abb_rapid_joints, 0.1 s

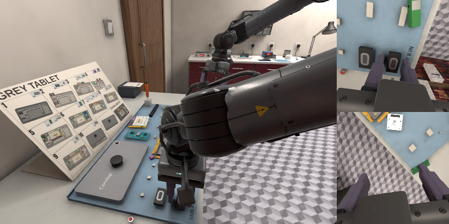R joints -58 -6 12 123 -35 -52 -30, 110 -213 144, 18 21 -96, 76 -65 0, 94. L joints -18 27 -18 91 -36 -59 -39, 247 270 36, 1 1 -100, -99 13 -1, 33. Torso joints 727. Base. Camera 254 511 395, 7 -88 -47, -100 -8 -1
T_ROB_R: MoveAbsJ [-57.6,-5.6,11.9,122.8,-34.7,-51.8,-30.4], vmax, fine, tool0;
T_ROB_R: g_MoveTo 94.0;
T_ROB_L: MoveAbsJ [-18.0,27.0,-17.9,91.0,-36.4,-58.7,-38.7], vmax, fine, tool0;
T_ROB_L: g_MoveTo 33.3;
Set_torso [726.7];
Set_base [0.0,0.0,0.0];

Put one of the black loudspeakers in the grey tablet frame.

T_ROB_L: MoveAbsJ [-17.9,26.7,-17.5,90.8,-37.4,-59.2,-38.5], vmax, fine, tool0;
T_ROB_L: g_MoveTo 29.3;
Set_base [-0.2,0.1,0.0];
